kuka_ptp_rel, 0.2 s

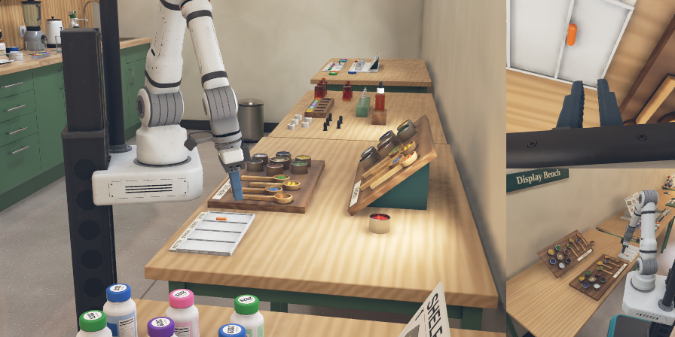R joints 70 20 130 20 29 91, 234 -364 66, 17 1 -99, -4 100 0, 14. Torso joints 474. Base. Camera 58 -1883 541, 13 96 -26, 99 -14 -1

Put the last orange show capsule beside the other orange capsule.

PTP_REL {A1 0.36, A2 1.33, A3 -1.45, A4 -12.15, A5 0.80, A6 20.94}
